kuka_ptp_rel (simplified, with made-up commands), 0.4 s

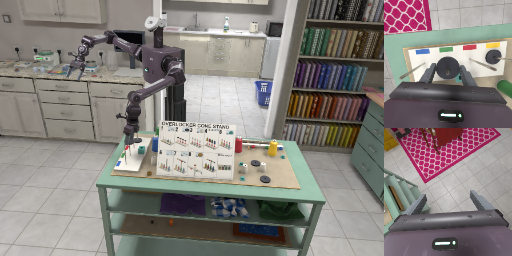R joints 131 61 -121 102 -59 5 -63, 608 -288 1159, 56 15 -82, 27 -96 0, 110. L joints 99 57 -118 72 -62 18 -127, 563 402 937, 12 -18 -98, -82 -57 0, 59. Torso joints 777. Base. Camera 1277 1745 1808, -60 -66 -46, -75 66 4

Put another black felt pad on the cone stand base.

R: PTP_REL {A1 -0.10, A2 -0.11, A3 -0.03, A4 -0.18, A5 0.09, A6 0.05, A7 -0.05}
L: PTP_REL {A1 -8.86, A2 5.23, A3 2.48, A4 -0.36, A5 14.34, A6 5.37, A7 -2.09}
L: GRIP(58.1)
